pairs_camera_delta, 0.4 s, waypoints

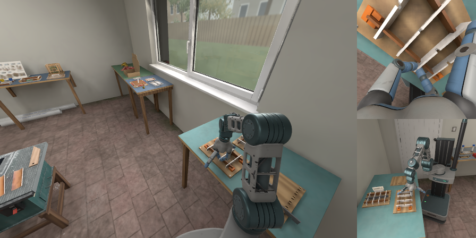R 268 248 805, 5 84 55, 55 43 -71, 0, tips 0 -9 156, 128 0 134, 0 9 157, -126 0 136. Base. Camera 712, 0 -82 -57

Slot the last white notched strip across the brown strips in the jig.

position x=+0 y=+7 z=+6 rotation rx=+0.1 ry=+0.0 rz=+0.0 thumb thumb_x=+0 thumb_y=+21 thumb_z=-14 index index_x=+0 index_y=+0 index_z=-1 middle middle_x=+0 middle_y=-33 middle_z=-26 ring ring_x=+0 ring_y=+0 ring_z=+0 | base forward=+0 left=+0 turn_left=+0.0
